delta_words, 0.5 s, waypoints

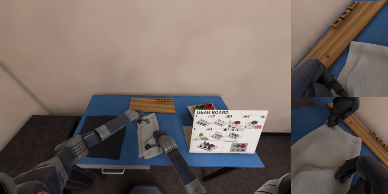R 80 762 317, 0 100 1, -17 -1 99, 44, tips 15 16 124, 24 75 125, 7 76 125, -10 40 66, -21 39 60. L -40 750 472, 0 100 1, -33 0 -94, 0, tips 17 -31 124, 18 -42 122, 6 -45 63, -10 -43 56, -22 -42 51. Base. Head 0 46. Camera 1618, 0 72 70, 100 0 0

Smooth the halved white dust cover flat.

R left 2 down 6 near 13 cw 2 close 12t500508499i500495499m500496500r500500495l501501495 L right 1 near 7 cw 1 open 1t500483494i503514493m500500500r500500500l501501501 B500500500
